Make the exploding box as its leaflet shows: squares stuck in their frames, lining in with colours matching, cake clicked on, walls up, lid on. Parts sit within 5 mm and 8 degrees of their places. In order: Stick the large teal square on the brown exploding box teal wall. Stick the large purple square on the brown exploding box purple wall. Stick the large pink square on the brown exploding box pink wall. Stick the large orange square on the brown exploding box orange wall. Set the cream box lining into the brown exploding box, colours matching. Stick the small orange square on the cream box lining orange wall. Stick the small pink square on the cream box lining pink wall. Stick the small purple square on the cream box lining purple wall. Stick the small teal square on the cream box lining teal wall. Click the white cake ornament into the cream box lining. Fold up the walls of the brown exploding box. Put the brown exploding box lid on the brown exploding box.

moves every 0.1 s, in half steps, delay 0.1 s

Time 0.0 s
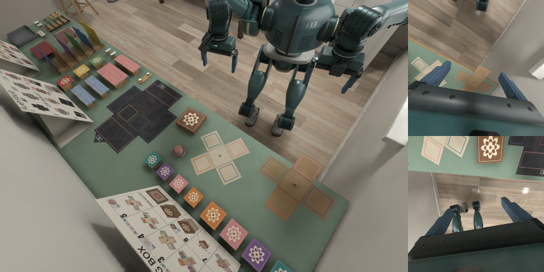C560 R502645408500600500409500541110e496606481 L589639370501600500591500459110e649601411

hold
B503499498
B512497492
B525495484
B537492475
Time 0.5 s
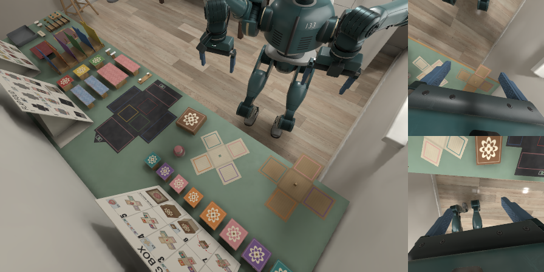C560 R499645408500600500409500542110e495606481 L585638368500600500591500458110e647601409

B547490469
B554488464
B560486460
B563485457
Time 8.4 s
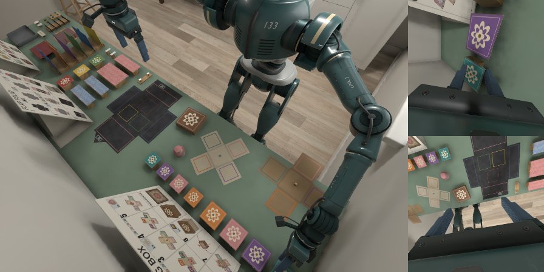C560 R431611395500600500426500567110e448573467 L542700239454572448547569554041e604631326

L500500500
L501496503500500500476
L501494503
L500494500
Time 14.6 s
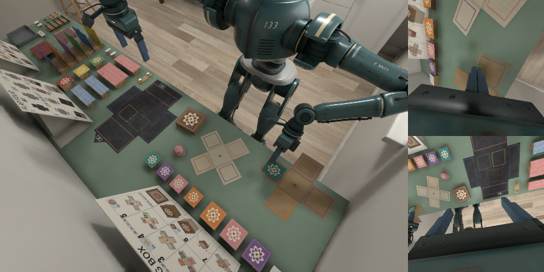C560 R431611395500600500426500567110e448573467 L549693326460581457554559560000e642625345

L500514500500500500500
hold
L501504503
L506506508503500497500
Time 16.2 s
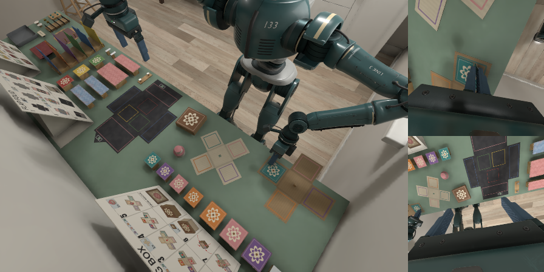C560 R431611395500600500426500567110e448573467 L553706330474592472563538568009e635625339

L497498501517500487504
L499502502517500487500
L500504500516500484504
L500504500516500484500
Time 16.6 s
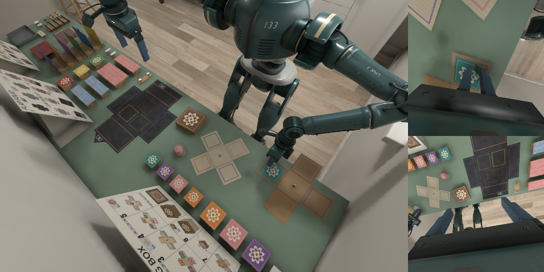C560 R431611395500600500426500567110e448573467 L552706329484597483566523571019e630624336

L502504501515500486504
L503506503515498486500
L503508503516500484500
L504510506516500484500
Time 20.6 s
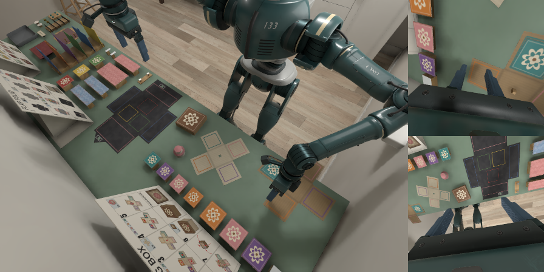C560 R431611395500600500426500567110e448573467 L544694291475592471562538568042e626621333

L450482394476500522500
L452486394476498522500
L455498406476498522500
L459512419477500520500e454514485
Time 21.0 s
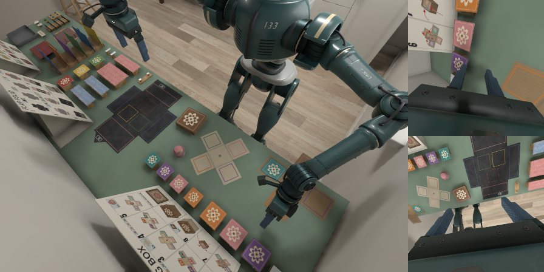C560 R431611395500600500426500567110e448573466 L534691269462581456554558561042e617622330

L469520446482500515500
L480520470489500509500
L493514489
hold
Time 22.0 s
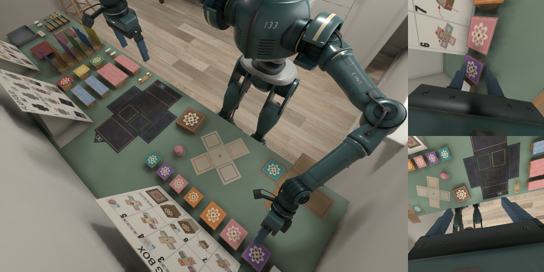C560 R431611395500600500426500567110e448572467 L528695258454572448548569554042e609626327

L483528482
L487524483
L489514488
L496506494500500500487
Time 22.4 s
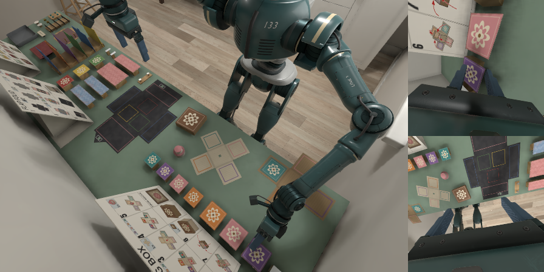C560 R431611395500600500426500567110e448572467 L525700254454572448548570554042e603629326

L500500500
L503496503500500500476
L501494503
L500494500
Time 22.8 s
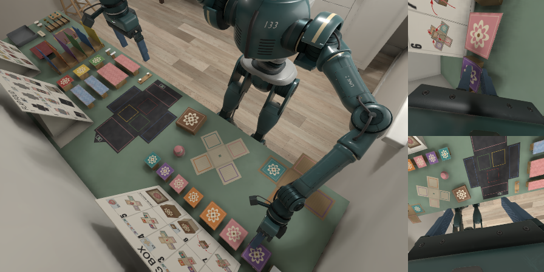C560 R431611396500600500426500567110e448572467 L525700255454572448548570554017e603629326

L500498500
hold
hold
L500500500500500500485
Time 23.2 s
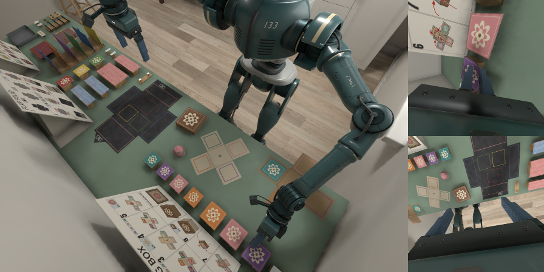C560 R431611395500600500426500567110e448572467 L525699255454572448548570554015e603629326

hold
L501500503
L500500500
hold
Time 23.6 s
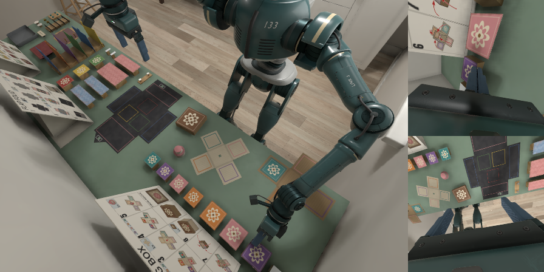C560 R431611395500600500426500567110e448572467 L525699255454572448548570554000e604629326

hold
hold
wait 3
L500498500506500506500
L503498499514500515500
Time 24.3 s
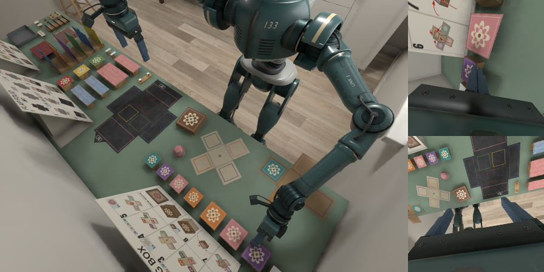C560 R431611395500600500426500567110e448572467 L525699255454572448547570554000e604629326

L503496499517500520500
L503494499515500519500
L503488499512500514500
L503480499508500509500
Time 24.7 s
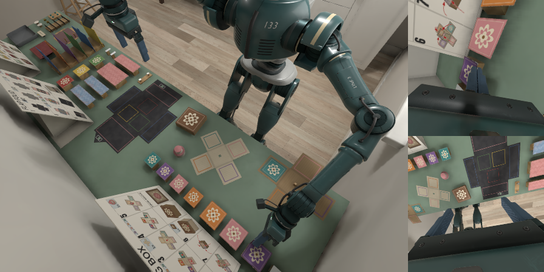C560 R431611395500600500426500567110e448573467 L525699255444571457538568562000e606631327

L502466501499500502500
L503450503493498496500
L506440508489498490500
L512452514488500486500
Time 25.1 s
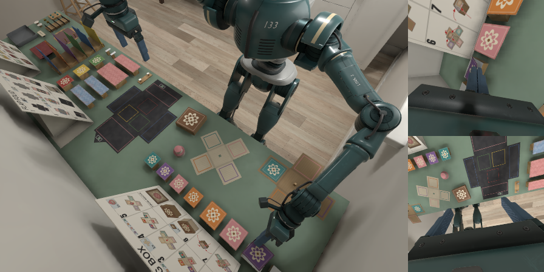C560 R431611396500600500426500567110e448572466 L526691255444571457538568562000e608629327

L533452528492502487500
L557458546497502489500
L579478555501500492500
L591500557502500492500
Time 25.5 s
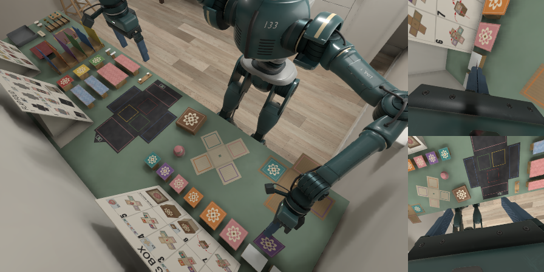C560 R431611395500600500426500567110e448573467 L535682262450573453545568558000e618622330

L597512557502502492500
L599514559502502492500
L600514560503502490500
L599514559503502490500
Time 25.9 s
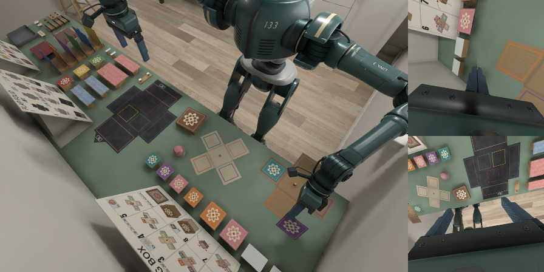C560 R431611395500600500426500567110e448573467 L555684275454576454548565559000e638624341

L599514559502502492500
L597514559502502492500e566520582
L590518552502502492500e556520579
L576524546502502492500e543516569
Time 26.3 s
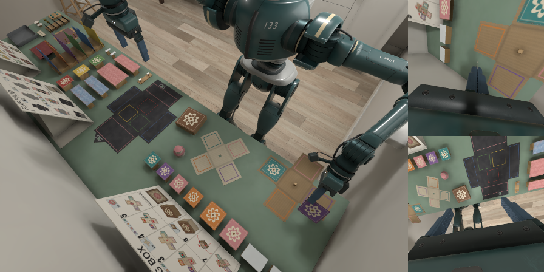C560 R431611395500600500426500567110e448573467 L576686287458579456553561559000e653626357

L547526530
L523526514
L510518503
hold
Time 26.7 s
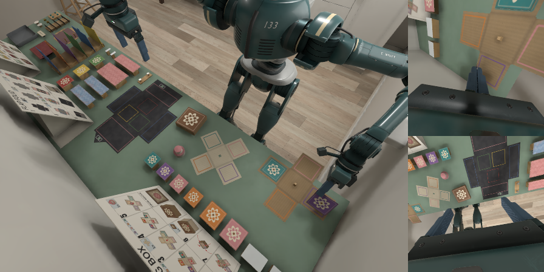C560 R431611395500600500426500567110e448573467 L585691293460581457555559559000e659628367

L500500500
hold
hold
L496510501
L493520502501502498500
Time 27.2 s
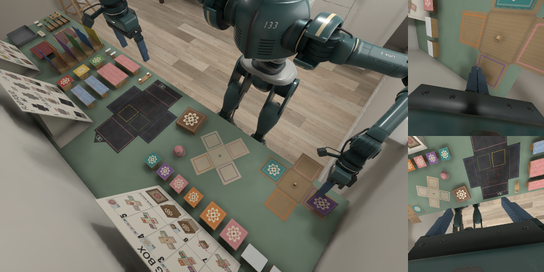C560 R431611395500600500426500567110e448573467 L585692293460581457555559559000e659628367

L496520501
L498514499
L500508500
L501504503
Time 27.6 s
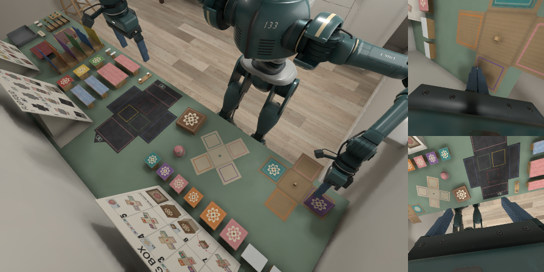C560 R431611395500600500426500567110e448573467 L584695293460581457556559559000e658628365

L508506507503500499500
L513512513506500496500
L515518513509500490500
L512524514513500487500
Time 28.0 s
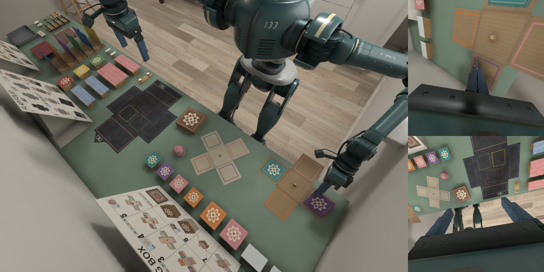C560 R431611395500600500426500567110e448573467 L585697294461582459557557560000e659628365

L509530511514500488500
L506530506514500488500
L505526504512500489500
L501518503507500492500
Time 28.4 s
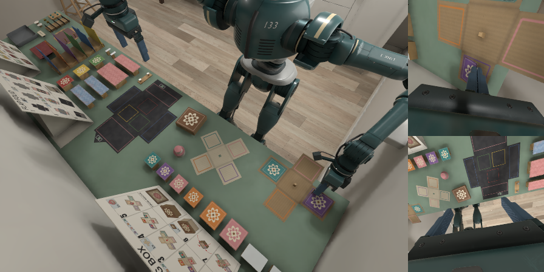C560 R431611395500600500426500567110e448573467 L587703297469589467561545565000e656627362

L499512502
L500506500503500499513
L497500495508500494500
L494496492512500489513
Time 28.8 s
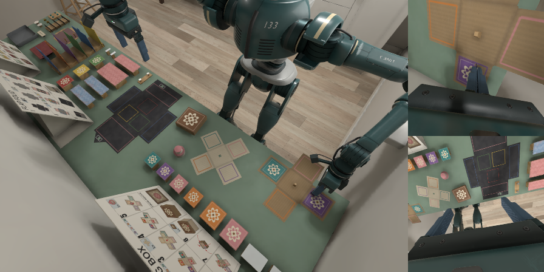C560 R431611395500600500426500567110e448573467 L588706297472592471563540567001e655626359

L493496496515500486500
L498500499516500484504
L500502500516500484500
L502504501515500486504
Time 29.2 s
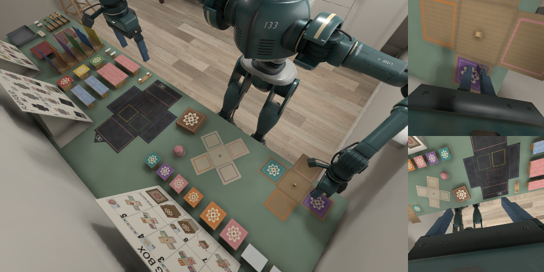C560 R431611395500600500426500567110e448573467 L587705296482596481566527570018e650626353

L502504501515500486500
L501504503516500484504
L501506503516500484500
L503510503516500484500
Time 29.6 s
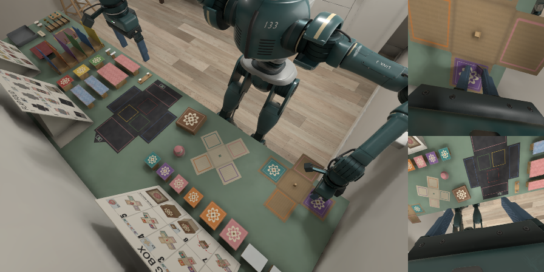C560 R431611395500600500426500567110e448573467 L587706296493599492568511572026e645625347

L505512504516500484500
L506512506515500486508
L506508508509500492500
L506504508
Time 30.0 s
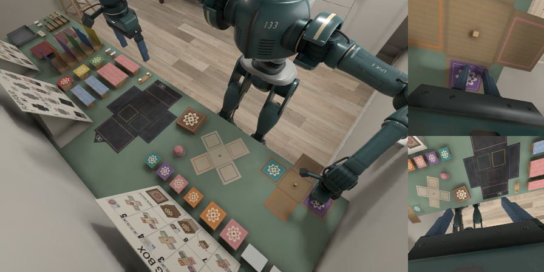C560 R431611395500600500426500567110e448573467 L588708297504600503569495572034e638625341

hold
hold
L504498501
L503492499
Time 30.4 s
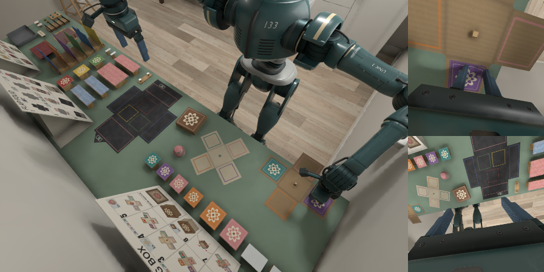C560 R431611395500600500426500567110e448573467 L589708298504600504569494572035e638625341

L500490481494500504500
L497494465491500510500
L498502472
L499508489497500503500
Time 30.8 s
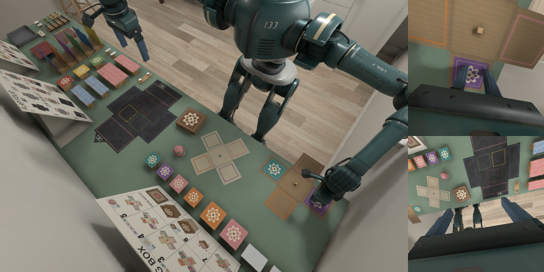C560 R431611395500600500426500567110e448573467 L589707295501600501569498573034e639625342

L499512497
L500512500
L500502500
L500496500
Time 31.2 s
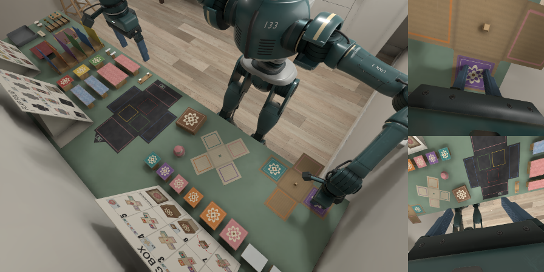C560 R431611395500600500426500567110e448572467 L589709293500600500569500573034e638625341

L503490497
L508488494
L518492483
L527500475
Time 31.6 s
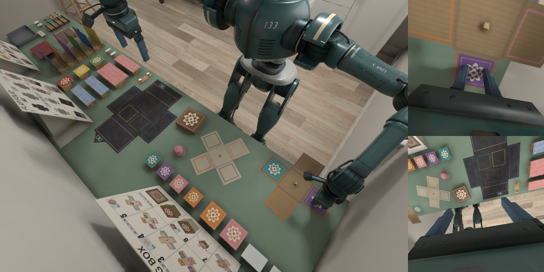C560 R431611395500600500426500567110e448573467 L589707292500600500569500573034e639625342

L521506481
L508510494
L500512500
L500512500
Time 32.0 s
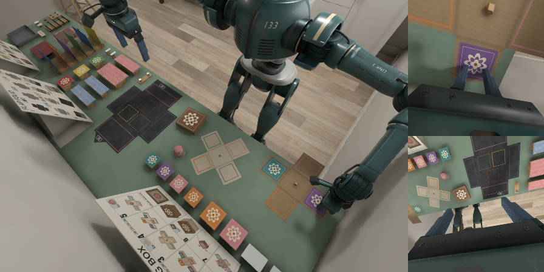C560 R431611395500600500426500567110e448573467 L593708289500600500569500573034e639625342

hold
hold
hold
L494494498497500501500
L487478496494500504507
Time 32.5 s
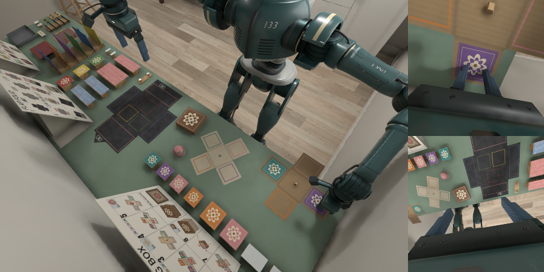C560 R431611396500600500426500567110e448573467 L593708289500600500569500573034e638625342

L465454493488500511500
L442442490482498515500
L412450486479498519500
Re500500500 L392468482479498519500e473488479
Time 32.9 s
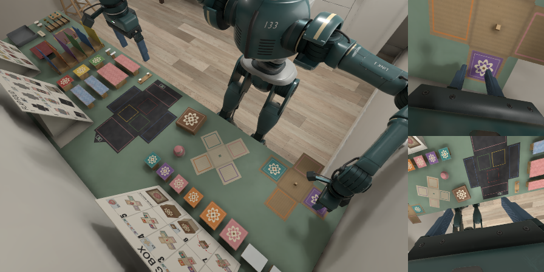C560 R431611395500600500426500567110e448573467 L584699287491599490567513573042e640625343

L383482483479500519500e459486470
L382484483479500519500
L383486485481500519500
L381486485481500521500
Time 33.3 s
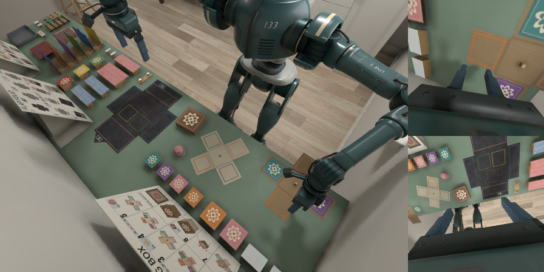C560 R431611395500600500426500567110e448572467 L559695283478594475564533569042e633622337

L383486483479498519500
L383486483479498519500
L383486485479500519500
L387488485479500519500e428500477
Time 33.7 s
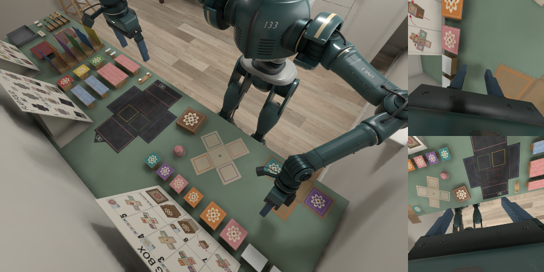C560 R431611395500600500426500567110e448572467 L533692280466586461557551564042e620622331

L397498481481500519500
L411510475482498517500
L442522479485498514500
L471522484491500508500
